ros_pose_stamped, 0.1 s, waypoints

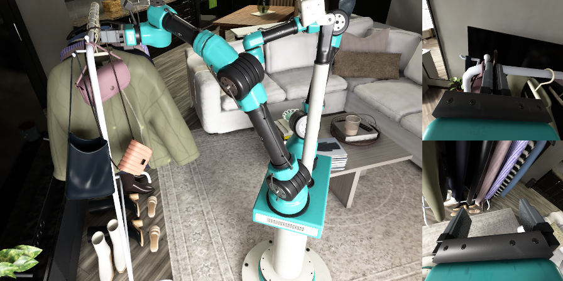R 459 -217 831, 95 6 -31, 24 -78 57, 94. L 671 275 1110, 80 59 8, 60 -80 -1, 5. Camera -84 1087 1360, 35 -75 -56, -92 -38 -7
right_pose: {position: {x: 0.4586, y: -0.2173, z: 0.8306}, orientation: {x: 0.759, y: 0.282, z: 0.562, w: 0.169}}
right_gripper: {position: 0.0940}
left_pose: {position: {x: 0.6707, y: 0.2751, z: 1.1099}, orientation: {x: -0.646, y: -0.209, z: -0.696, w: 0.233}}
left_gripper: {position: 0.0049}

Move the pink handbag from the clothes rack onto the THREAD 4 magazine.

right_pose: {position: {x: 0.4586, y: -0.2173, z: 0.8306}, orientation: {x: 0.759, y: 0.282, z: 0.562, w: 0.168}}
left_pose: {position: {x: 0.6827, y: 0.2834, z: 1.1408}, orientation: {x: -0.643, y: -0.208, z: -0.699, w: 0.234}}
left_gripper: {position: 0.0022}
